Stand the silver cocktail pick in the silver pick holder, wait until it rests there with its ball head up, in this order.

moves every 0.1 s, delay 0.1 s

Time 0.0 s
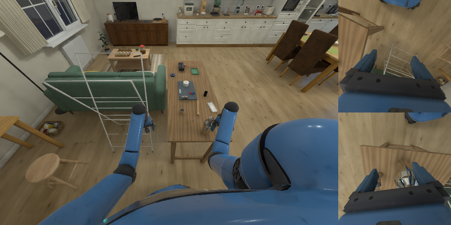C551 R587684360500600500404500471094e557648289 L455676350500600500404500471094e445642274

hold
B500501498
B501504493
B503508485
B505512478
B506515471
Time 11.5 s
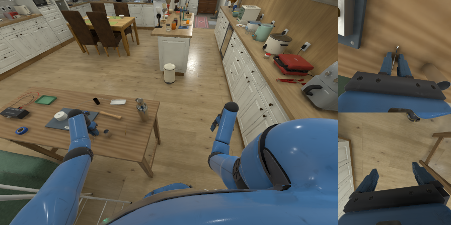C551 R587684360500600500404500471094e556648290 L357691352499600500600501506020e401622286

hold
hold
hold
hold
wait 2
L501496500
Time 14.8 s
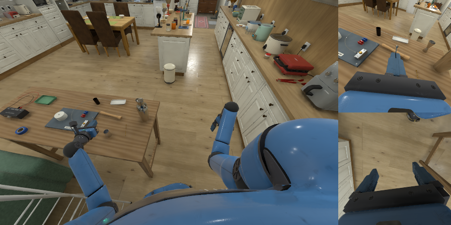C551 R587684360500600500404500471094e557648290 L375651353486536592599500515001e431653239

hold
L501500501
L508499505
L515500510
L516508510
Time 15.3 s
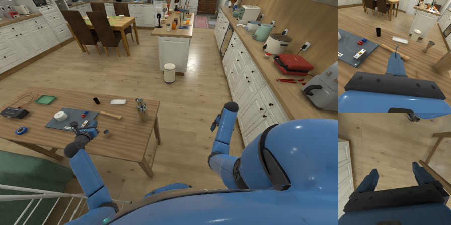C551 R587684360500600500404500471094e557648289 L377651354486536592599500515001e431653239

L513517506
L508522501
L503524497
L501525495
L500523495
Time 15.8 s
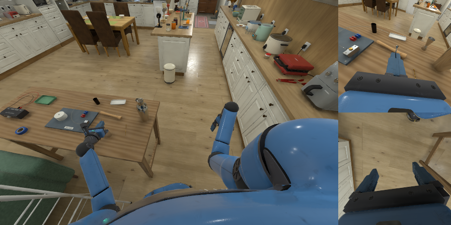C551 R587684360500600500404500471094e557648289 L383661357486536592599500515001e434654237

L500520496
L501518497
L500513497
L500508498
L500504499
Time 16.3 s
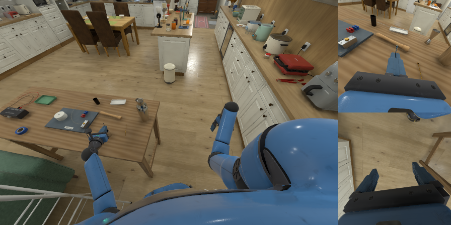C551 R587684360500600500404500471094e557648289 L383671355486536592599500515001e435654234

hold
L500500500
hold
L500499500500500500517
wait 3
L500500500
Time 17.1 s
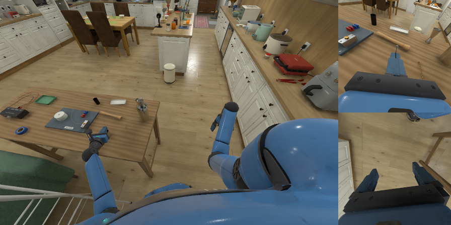C551 R587684360500600500404500471094e557648289 L383672355486536592599500515001e435654234

hold
L500499499
L501497493
L502494486500500500540
L503489479500500500540
